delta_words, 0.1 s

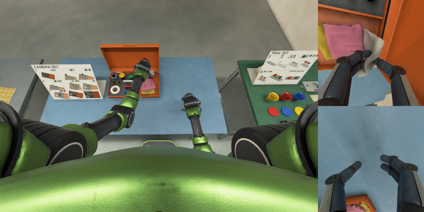R 205 881 348, 0 100 5, -23 5 -97, 44, tips 0 -31 146, 12 29 146, -12 30 147. L -101 822 623, 1 96 26, -5 -26 96, 0, tips 0 6 143, 12 -7 145, -12 -8 145. Base. Head 0 69. Camera 953, 0 93 36, 100 0 0

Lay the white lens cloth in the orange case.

R right 0 open 1t500500500i500500500m500500499 L down 13 near 14 tipaway 1t500494497i500505498m500505498 B500500500 E500499
